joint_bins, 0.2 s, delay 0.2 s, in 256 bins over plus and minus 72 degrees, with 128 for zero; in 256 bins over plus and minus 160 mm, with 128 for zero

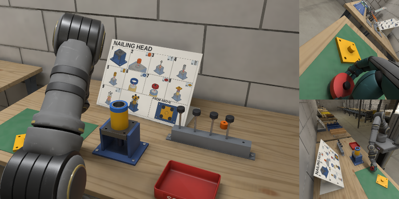R joints -11 44 22 107 58 17 -108, 407 304 31, 0 0 -100, 20 98 0, 44, tips 12 10 105, 20 67 105, 5 67 105. Torso joints 568. Base. Camera -174 -268 605, 82 33 -47, 38 -92 0

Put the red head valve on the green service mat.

128 128 128 128 128 128 128 94 128 128 128 128 128 128 128 128 128 128 128 128 128
